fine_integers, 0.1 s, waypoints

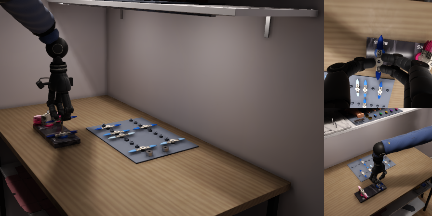R 536 -596 93, -2 -4 -100, 58 81 -4, 9, tips 0 -16 159, 15 16 160, -15 15 160. Base. Camera -592 -1293 534, 92 26 -29, 28 -96 3
53634,-59604,9271,-9585,-29822,692,940,0,-1650,15856,1517,1573,16010,-1517,1507,16004,0,0,0

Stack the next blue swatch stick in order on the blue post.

53684,-59691,9371,-9576,-29800,659,0,0,-1196,15601,1517,1139,15820,-1517,1202,15812,-8,5,5
